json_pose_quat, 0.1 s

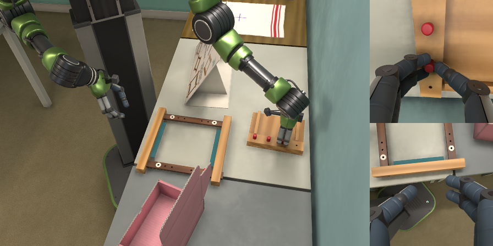R 236 -50 190, 34 36 -87, 82 -57 8, 40, tips 0 -29 145, 12 28 147, -12 28 146. L 465 463 41, 8 -7 -99, -74 66 -10, 4, tips 0 12 146, 12 -9 147, -12 -10 148. Base. Camera 1054 -60 1008, -63 17 -76, 34 94 -6
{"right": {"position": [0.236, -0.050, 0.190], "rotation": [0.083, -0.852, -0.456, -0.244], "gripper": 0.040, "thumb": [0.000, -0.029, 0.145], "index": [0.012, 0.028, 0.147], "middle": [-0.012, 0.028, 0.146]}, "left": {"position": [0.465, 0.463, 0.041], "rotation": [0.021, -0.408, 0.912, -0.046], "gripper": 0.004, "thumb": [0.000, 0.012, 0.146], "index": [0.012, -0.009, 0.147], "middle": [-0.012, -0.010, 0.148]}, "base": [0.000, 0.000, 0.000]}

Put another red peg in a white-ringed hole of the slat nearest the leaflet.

{"right": {"position": [0.236, -0.050, 0.189]}, "left": {"position": [0.465, 0.463, 0.047], "gripper": 0.000, "thumb": [0.000, 0.000, 0.140], "index": [0.012, -0.002, 0.143], "middle": [-0.012, -0.003, 0.144]}}
